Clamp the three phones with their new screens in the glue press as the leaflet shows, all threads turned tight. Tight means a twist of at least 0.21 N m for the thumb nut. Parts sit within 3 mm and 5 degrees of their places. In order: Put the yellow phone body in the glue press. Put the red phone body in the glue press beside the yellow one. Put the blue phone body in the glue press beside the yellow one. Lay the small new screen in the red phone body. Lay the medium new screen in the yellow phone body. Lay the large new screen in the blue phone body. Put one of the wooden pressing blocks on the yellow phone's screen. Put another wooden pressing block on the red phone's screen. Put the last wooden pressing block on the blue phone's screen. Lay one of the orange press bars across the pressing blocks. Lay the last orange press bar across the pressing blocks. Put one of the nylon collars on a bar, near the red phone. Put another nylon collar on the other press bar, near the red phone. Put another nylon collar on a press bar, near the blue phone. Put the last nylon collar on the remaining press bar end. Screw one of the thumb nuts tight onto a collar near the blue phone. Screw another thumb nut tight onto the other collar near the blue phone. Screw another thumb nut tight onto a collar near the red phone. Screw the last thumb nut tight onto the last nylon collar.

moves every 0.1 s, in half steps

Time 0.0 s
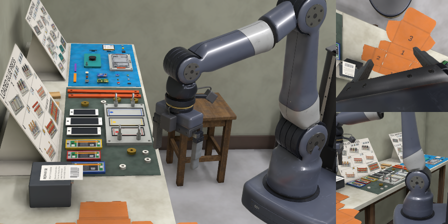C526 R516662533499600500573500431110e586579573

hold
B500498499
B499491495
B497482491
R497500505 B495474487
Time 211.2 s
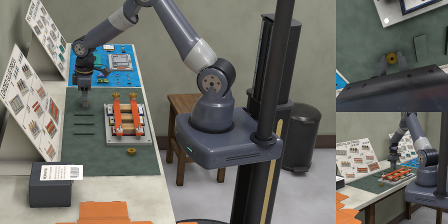C526 R436720717500600500511500401028e493603697

hold
hold
hold
hold
R500482500
R502468496500496500500
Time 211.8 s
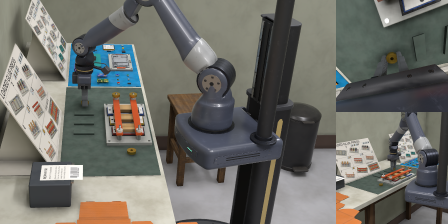C526 R436718717500600500512500401027e493602697

R514466479500474500500
R525472460500448500500
R532474446500430500500
R537476439498418500500
R537480437498414500500
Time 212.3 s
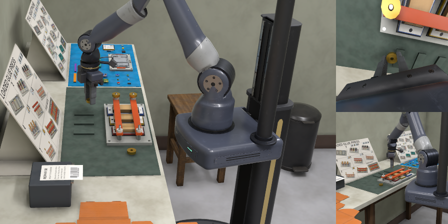C526 R444711704500600500565500424027e501594690

R537482439498414500500
R537482437500414500500
R537482437500416500500
R537482437498414500500
R537482439498414498500
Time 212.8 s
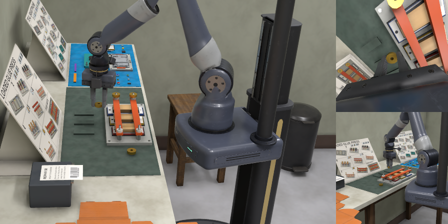C526 R454706687500600500600500496027e510587681

R539482437498412498500
R539484437498414500500
R537486439498416500500
R537486437500414500500
R537486437498414500500
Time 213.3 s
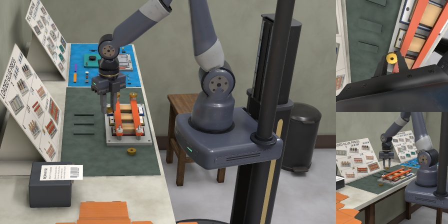C526 R464702669500600501571500571027e520583674

R537486437498414500500
R537488439498414500500
R535492441498416500500
R530500446498426500500
R526508456500442498500
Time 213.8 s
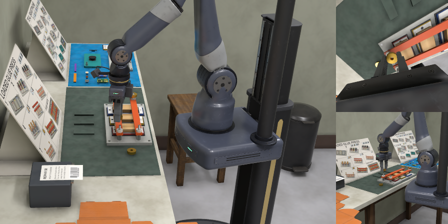C526 R473701653500600500502500600027e528580669

R514506477500466500500
R504500494
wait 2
R500500502
hold
R500500502
R500500502
R500500502
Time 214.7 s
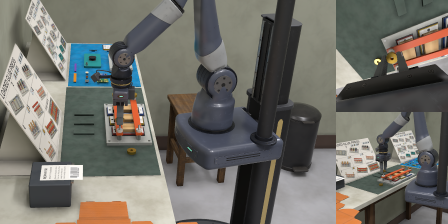C526 R474702651500600500492500600027e528580668

hold
hold
R500506500
R502512498
R502512498
R502508500
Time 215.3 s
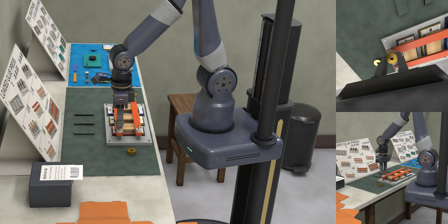C526 R474704651500600500492500600027e526581667

R500506502
R500506502
R500504500
hold
hold
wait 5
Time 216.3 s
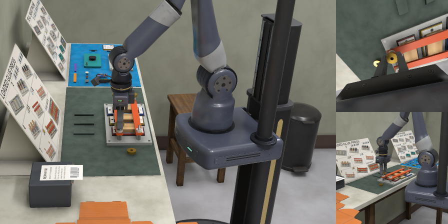C526 R474705651500600500492500600027e525581667

R500504500
R500508500
R500508500
R500506502500508500500
R500502500500548500500
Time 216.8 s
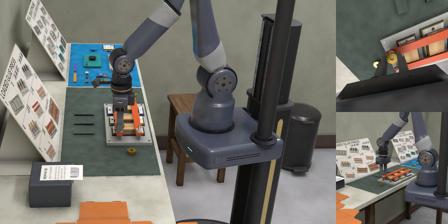C526 R475707651500600500499500600027e524582666

R500502500500590500500
R500502500500608500500
R500502500500612500500
R500502500500616500500
R500502500502616500500
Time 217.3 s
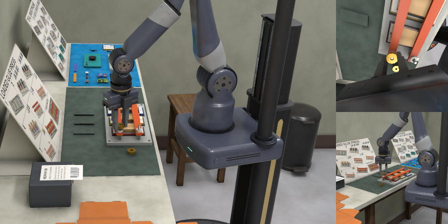C526 R475707651500600500585500552027e524582667

R500502500502616500500
R500502500502614500500
R500502500502614500500
R500502500502614500500
R500502500502614500500
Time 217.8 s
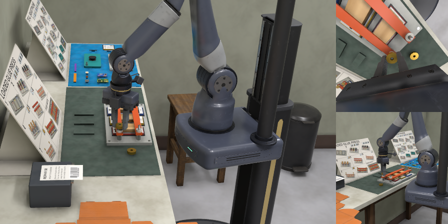C526 R475707651500600500587500451027e524582666

R500502500500612500500
R500502500502616500500
R500502500502616500500
R500502500502616500500
R500502500502614502500
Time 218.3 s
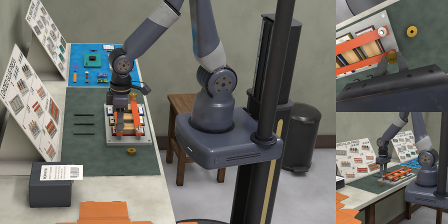C526 R475707651500600500498500400027e524582666

R500502500502614502500
R500502500502616500500
R500502500502614500500
R500502500502614500500
R500502500502612500500
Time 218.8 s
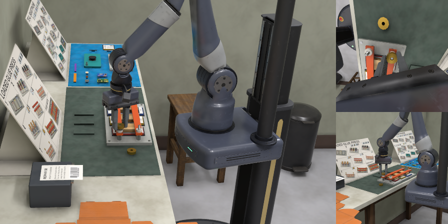C526 R475707651500600500411500454027e524582666

R500502500502612500500
R500502500502614500500
R500502500502614500500
R500502500502616500500
R500502500502610500500
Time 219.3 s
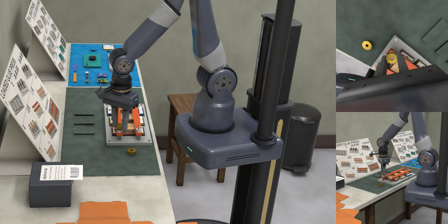C526 R475707651500600500417500556027e524582666

R500502500500596500500
R500500500500578500510
R500500500502548500509
R500498500502508500500
R500498502500452500500
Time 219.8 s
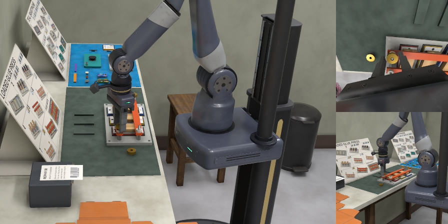C526 R474707650500600500446500584036e524582666

R500498502498406500500
R502500502498388500500
R502500500498386500500
R500500500500384500500
R500498500500382500500
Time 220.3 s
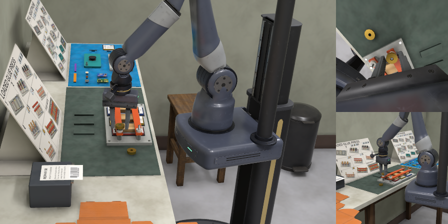C526 R474707651500600500400500493036e524582666

R500498502498384498500
R500500502498384498500
R500500502500384500500
R502500500500384500500
R502500500498382500500
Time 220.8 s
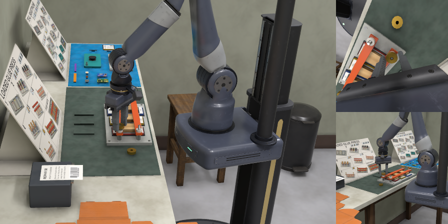C526 R474707651500600500461500408036e524582666

R500500500498382500500
R500498502500384500500
R500498502500384500500
R500500500498384498500
R502500500498384498500
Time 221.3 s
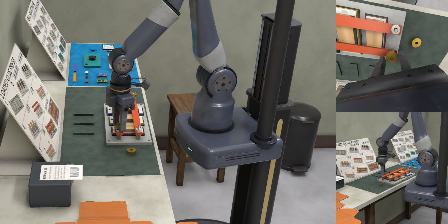C526 R474707651500600500564500423036e524582666

R502500502500382500500
R500498502500382500500
R500500500498384500500
R500500500498384500500
R502500502500384500500
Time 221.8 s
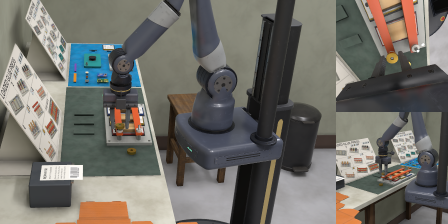C526 R474707651500600500599500512036e524582666

R500498502500382500500
R500498500498382500500
R500500500498388500500
R502500502500402500500
R502500502500418500480
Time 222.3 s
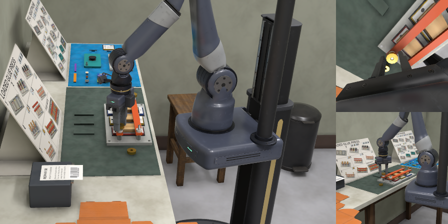C526 R474707651500600500531500595035e524582666

R500500500500454500500
R500500500500484500500
hold
hold
hold
R500500500500550500500
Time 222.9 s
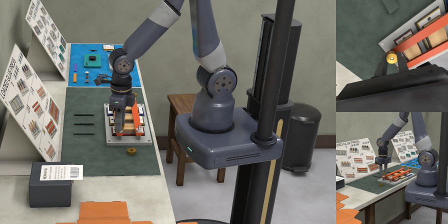C526 R475707651500600500518500598027e524582666

R500500500500598500500
R500500500500616500500
R500500500500618500500
R500500500502616500500
R500500500502614500500
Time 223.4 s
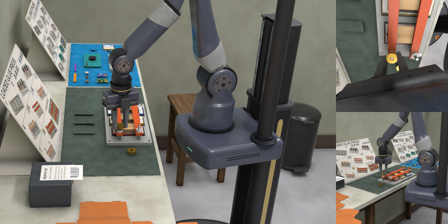C526 R475707651500600500593500536027e524582666

R500500500502616500500
R500500500502618500500
R500500500502616500500
R500500500502616500500
R500500500502616500500
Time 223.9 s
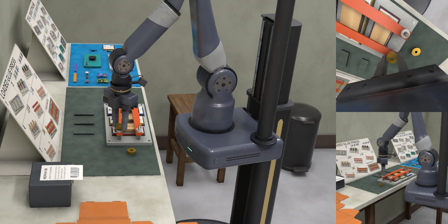C526 R475707651500600500574500433027e524582666

R500500500502614500500
R500500500502616502500
R500500500502618502500
R500500500502614500500
R500500500502614500500
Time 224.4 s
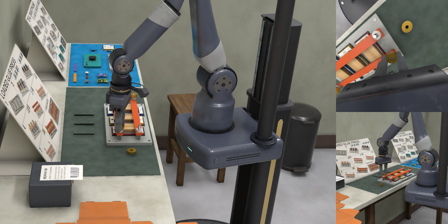C526 R475707651500600500474500403027e523582666

R500500500502616500500
R500500500502618500500
R500500500502618500500
R500500500502614500500
R500500500502618500500
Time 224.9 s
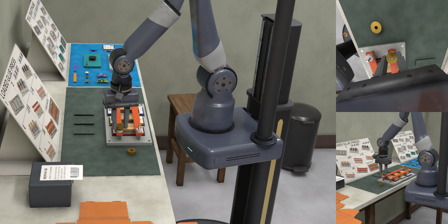C526 R475707651500600499402500481027e524582667

R500500500502614500500
R500500500502614500500
R500500500502614500500
R500500500502602500500
R500500500502580500510
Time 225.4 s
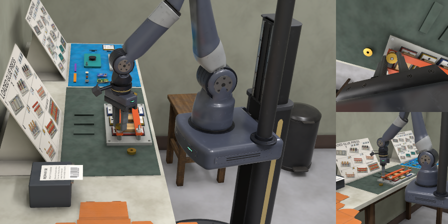C526 R475707651500600500435500576027e524582666

R500500500500546500509
hold
hold
R500498502500492500500
R500498502500452500500
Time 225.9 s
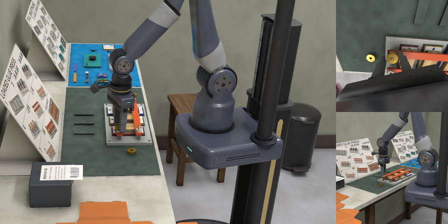C526 R474707651500600500450500586036e523582666

R500498502500408500500
R502500500500386500500
R502500500500386500500
R500500500500384498500
R500500502498384498500
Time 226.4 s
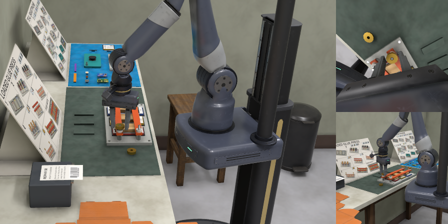C526 R474707651500600500400500505036e523582666

R500500502498386500500
R502498502498384500500
R502498500500382500500
R500500500500384500500
R500500500498386500500
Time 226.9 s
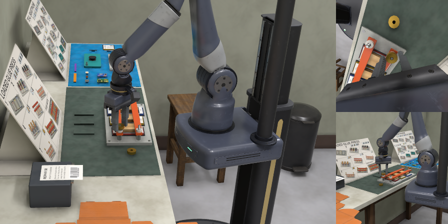C526 R474707651500600500451500413036e524582666

R500500502498386498500
R500498502500386498500
R500500500500386500500
R502500500498382500500
R502500502498384500500
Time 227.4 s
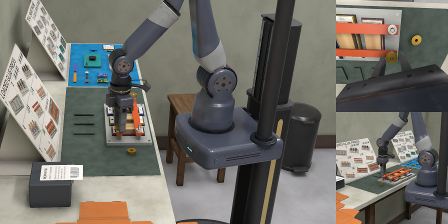C526 R474707651500600500555500416036e523582666

R500498502498384500500
R500498500500384500500
R500500500500384500500
R500500500500384500500
R500500502498384500500
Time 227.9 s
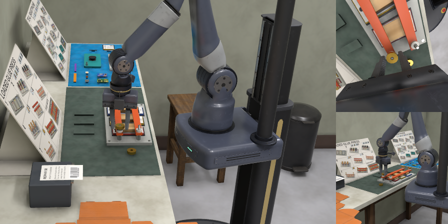C526 R474707651500600500600500509036e523582666

R502498502498382500500
R502498502500384500500
R500500500500388500500
R500500500500400500500
R500500500500418500480
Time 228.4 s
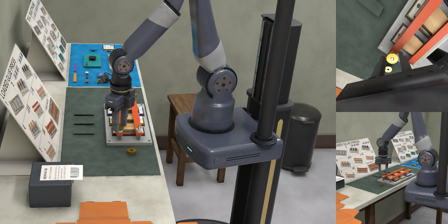C526 R474707651500600500540500591036e523582666

R502498502498454500500
R500500502
hold
hold
R500500500500500500500
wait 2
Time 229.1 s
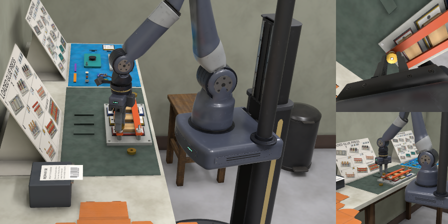C526 R475707651500600500521500598027e524582666

R500500500500550500500
R500500500502598500500
R500500500502614500500
R500500500502614500500
R500500500502616500500
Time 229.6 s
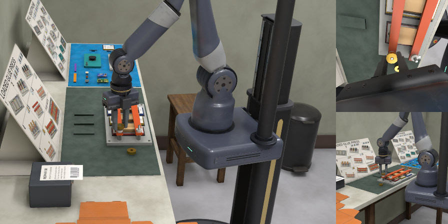C526 R475707651500600500590500544027e523582666

R500500500502616500500
R500500500502616500500
R500500500502616500500
R500500500500614500500
R500500500500616500500
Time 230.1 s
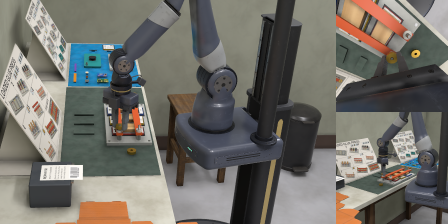C526 R475707651500600500580500440027e523582666

R500500500502614500500
R500500500500614500500
R500500500500618500500
R500500500502618500500
R500500500502616500500
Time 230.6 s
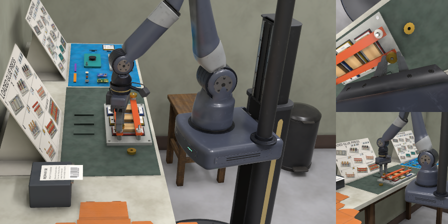C526 R475707651500600500483500401027e523582666

R500500500502614500500
R500500500502618500500
R500500500502614500500
R500500500502616500500
R500500500502614500500
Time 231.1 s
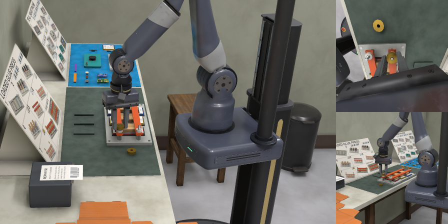C526 R475707651500600499404500471027e523582666

R500500500502614500500
R500500500502616500500
R500500500502614500500
R500500500502612500500
R500500500502600500500
